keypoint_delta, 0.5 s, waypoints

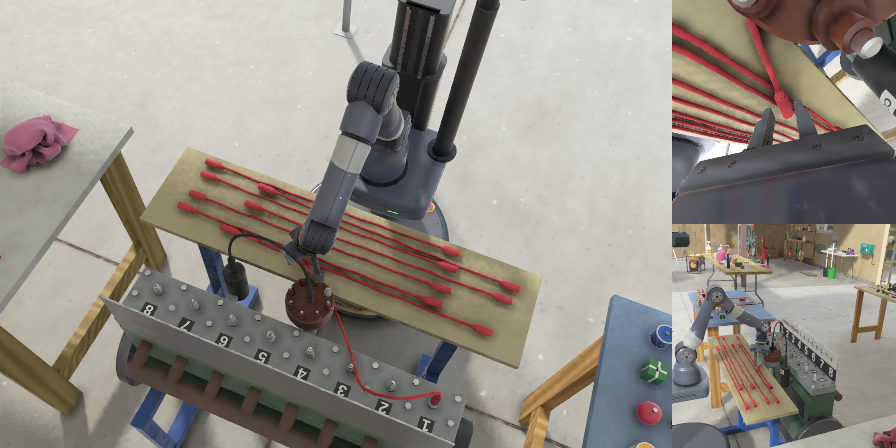R -44 1380 714, -23 92 32, -81 0 -59, 30. Base. Camera 1419, 4 87 50, 100 -4 0

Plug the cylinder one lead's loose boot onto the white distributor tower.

R500512500500500500500500500 B500500500
